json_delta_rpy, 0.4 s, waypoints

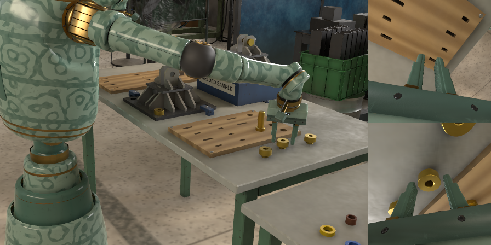R 559 -510 851, 17 20 -97, -71 70 2, 45. L 431 362 984, 0 1 -100, -96 -27 0, 18. Base. Camera -393 -1426 1376, 51 79 -35, 84 -54 2

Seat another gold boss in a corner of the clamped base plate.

{"right": {"position": {"x": -0.1, "y": -0.1, "z": -3.3}, "rotation": {"roll": 0.0, "pitch": 0.3, "yaw": 0.0}, "grip": 0.05}, "left": {"position": {"x": -0.7, "y": -0.2, "z": 0.5}}, "base": {"forward": 0.3, "left": -0.1, "turn_left": 0.0}}
